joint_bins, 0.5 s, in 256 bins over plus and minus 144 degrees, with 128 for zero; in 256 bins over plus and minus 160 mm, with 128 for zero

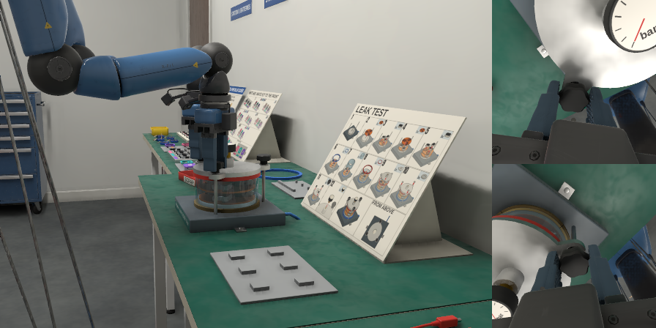R joints -10 4 96 0 -100 55, 454 -153 144, 0 0 -100, -71 -70 0, 35. L joints -29 12 86 0 -98 -16, 460 7 144, 0 0 -100, -71 -71 0, 35. Torso joints 842. Base. Camera 174 -1214 342, 31 93 -18, 95 -31 1

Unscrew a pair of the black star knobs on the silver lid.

128 128 128 128 128 72 64 128 128 128 128 128 183 64 128 128 128 128
